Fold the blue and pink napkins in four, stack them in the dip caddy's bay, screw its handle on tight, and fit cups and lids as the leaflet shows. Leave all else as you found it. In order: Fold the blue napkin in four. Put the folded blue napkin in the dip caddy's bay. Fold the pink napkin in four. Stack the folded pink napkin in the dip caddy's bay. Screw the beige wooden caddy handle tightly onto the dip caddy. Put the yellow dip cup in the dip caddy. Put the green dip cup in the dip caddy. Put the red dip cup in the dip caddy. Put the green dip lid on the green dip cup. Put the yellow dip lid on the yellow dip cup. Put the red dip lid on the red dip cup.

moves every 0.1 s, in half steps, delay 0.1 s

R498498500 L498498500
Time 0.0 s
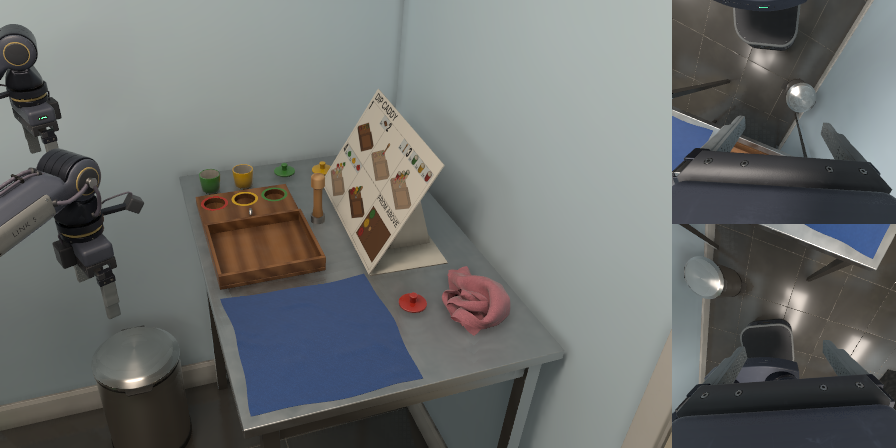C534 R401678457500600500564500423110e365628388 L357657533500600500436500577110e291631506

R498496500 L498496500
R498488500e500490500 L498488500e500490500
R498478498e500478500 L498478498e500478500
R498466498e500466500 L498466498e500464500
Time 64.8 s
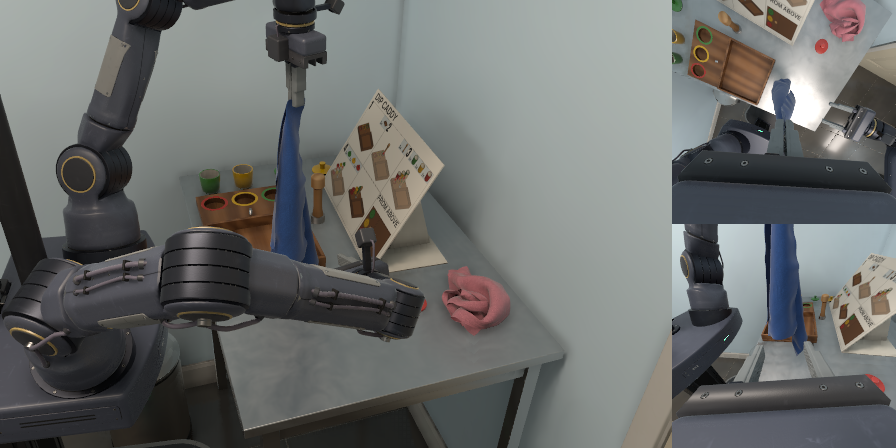C534 R496670470456532584589500546056e463610388 L483613509500600500561500421002e416578543

hold
hold
hold
hold
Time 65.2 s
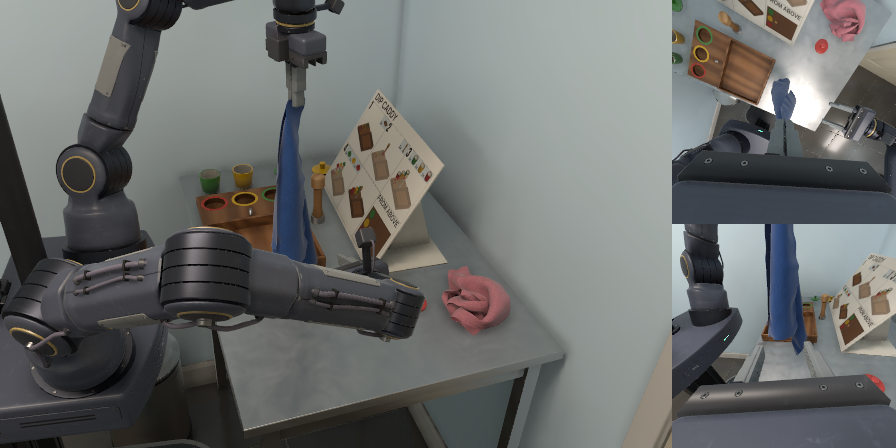C534 R496670470456532584589500546056e463610388 L483613509500600500561500421002e416578543

hold
hold
R496498501500500500470
R491498505
R484500510500502500500
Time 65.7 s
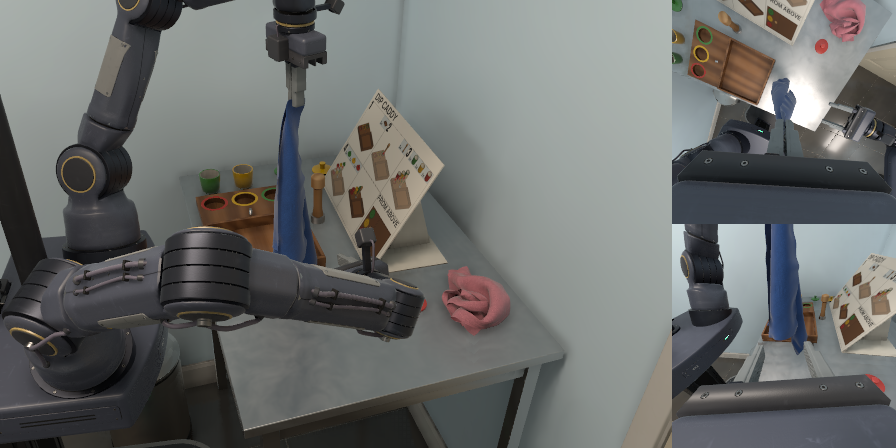C534 R495670470456532584589500546056e463610388 L483613509500600500561500421002e416578543

R473500516502504500500
R464500520502506500500
R458500523502508500500
R455502525504510501500
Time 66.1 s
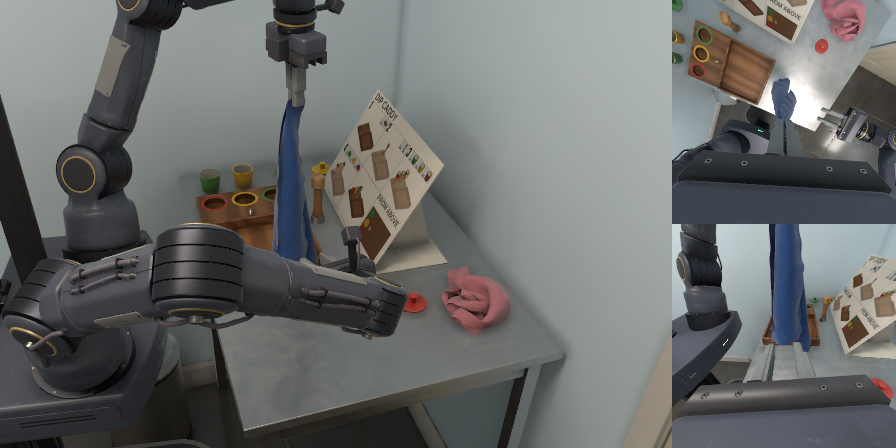C534 R490670474458531586590500544026e461608387 L483613509500600500561500421002e416578543

R453502527504510501500
R455502527502508500500
R457502527502508500500
R459502530504508501500
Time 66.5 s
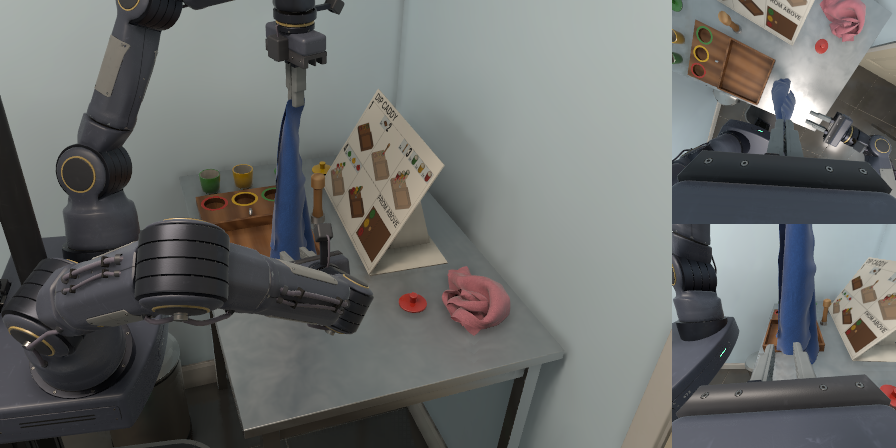C534 R481671479464529589593500538026e458605385 L483613509500600500561500421002e416578543

R464506532
R469508537502502500500
R477510543
R481510543
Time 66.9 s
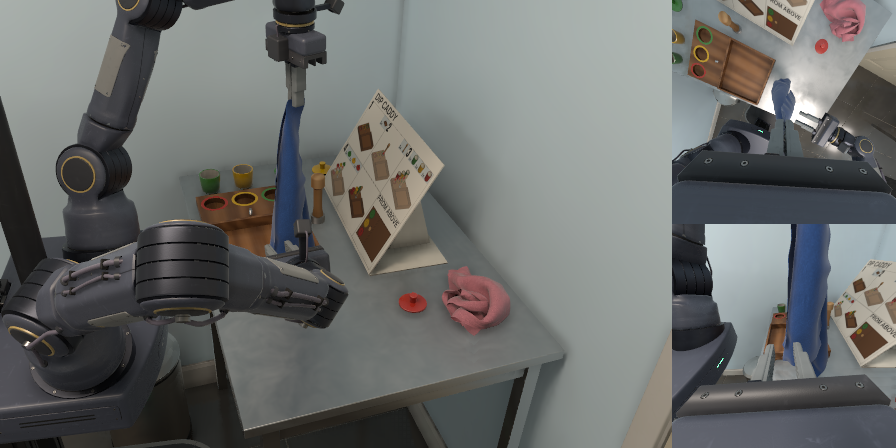C534 R474672486467526591594500535026e458605385 L483613509500600500561500421002e416578543

R483510542
R484510538
R487508530
R491504519
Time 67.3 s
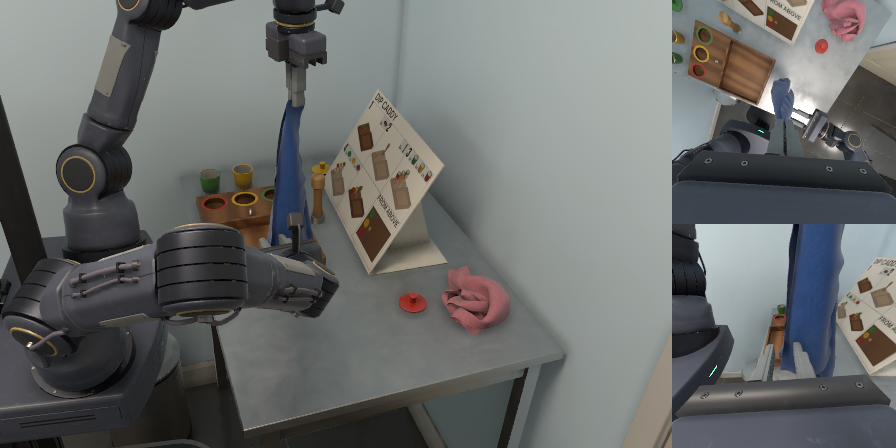C534 R471675494467526590594500535026e462608388 L483613509500600500561500421002e416578543

R494500509
hold
L498498500
hold
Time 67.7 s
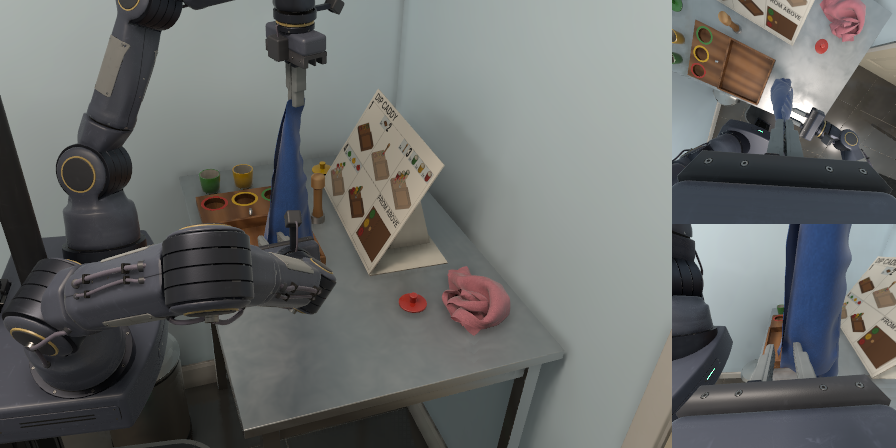C534 R471675496467527591594500535026e464609389 L483613509500600500561500421002e416578543

hold
hold
hold
R498500500
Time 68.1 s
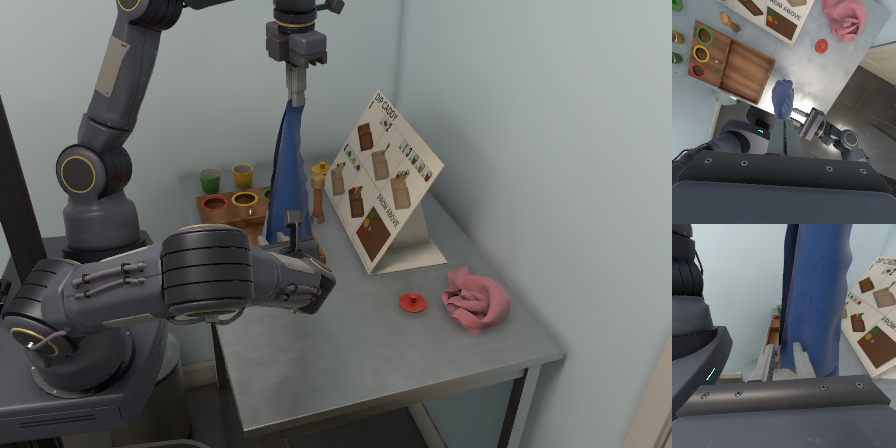C534 R471675496467527591594500535026e464609389 L483613509500600500561500421002e416578542

hold
hold
hold
hold
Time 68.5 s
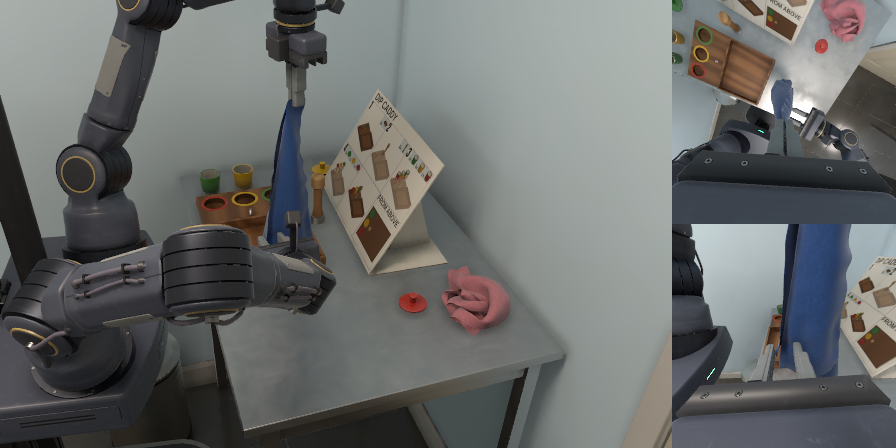C534 R471675496467527591594500535026e464609389 L483613509500600500561500421002e416578542

hold
hold
hold
R501496494
R502494486
